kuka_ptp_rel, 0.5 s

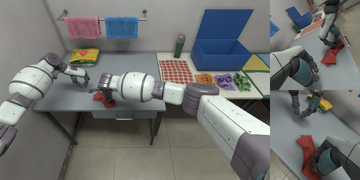R joints 68 9 -88 78 38 -69 65, 660 181 811, -19 -4 -98, 96 20 -19, 0, tips 21 49 153, 30 66 154, 6 65 154. L joints 47 38 -28 66 78 -75 -63, 749 365 872, -1 1 -100, -42 91 1, 4, tips 21 -46 153, 30 -70 154, 6 -70 154. Torso joints 564. Base. Head 0 49. Camera 111 0 1542, 66 0 -75, 0 -100 0

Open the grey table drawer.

R: PTP_REL {A1 1.15, A2 -3.57, A3 3.10, A4 -8.40, A5 13.36, A6 -5.40, A7 -9.18}
R: GRIP(51.9)
R: SET_thumb({thumb_x 0.0, thumb_y -29.3, thumb_z 0.7})
R: SET_index({index_x -0.1, index_y 31.3, index_z 0.4})
R: SET_middle({middle_x 0.1, middle_y 24.7, middle_z -0.2})
L: PTP_REL {A1 0.03, A2 -0.03, A3 -0.02, A4 -0.05, A5 -0.02, A6 0.00, A7 -0.01}
